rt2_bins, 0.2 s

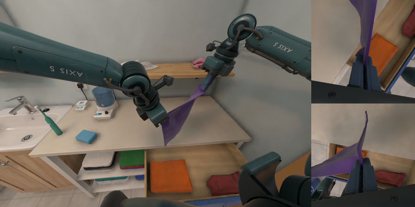R 422 -354 1218, 19 15 -97, 15 -98 -12, 3. L 369 -138 1141, 18 -40 -90, -98 -14 -13, 3. Base. Head -19 36. Camera 112 -28 1417, 77 -26 -58, -32 -95 0

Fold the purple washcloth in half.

0 128 124 117 126 132 134 251 125 131 137 146 127 137 254 128 128 128 128 128
